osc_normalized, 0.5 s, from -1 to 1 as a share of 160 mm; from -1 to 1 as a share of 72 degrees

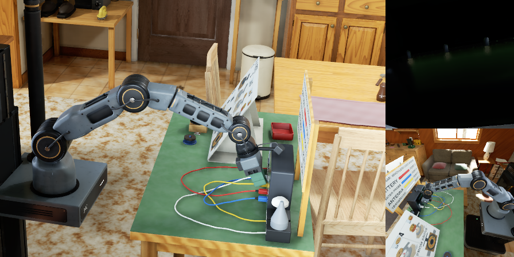R 719 76 58, 42 2 -91, 6 -100 0, 13. Base. Camera 775 -1732 1056, -14 90 -42, 98 18 5

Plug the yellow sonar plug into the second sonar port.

[-0.023, -0.006, 0.024, 0.000, 0.000, 0.000, 0.46, 0.000, 0.000, 0.000]
